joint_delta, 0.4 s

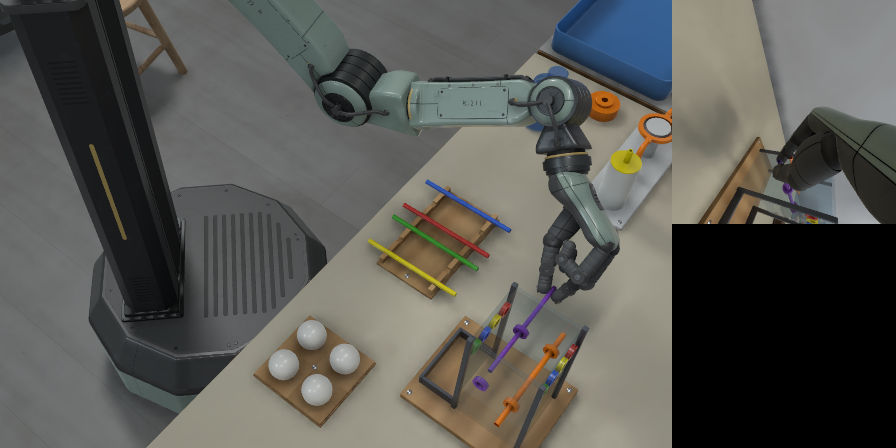R joints 32 40 76 -44 -80 -10, 579 -519 886, -51 -50 -70, 71 -71 -1, 0, tips 19 44 149, 22 67 151, 8 52 85, -13 49 76. Torso joints 523. Base. Camera 217 -1129 1903, 5 59 -80, 100 -9 -1

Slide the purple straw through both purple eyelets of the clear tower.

R522493511511510482500t500504499i500497499m500500501r500500500 B500500500
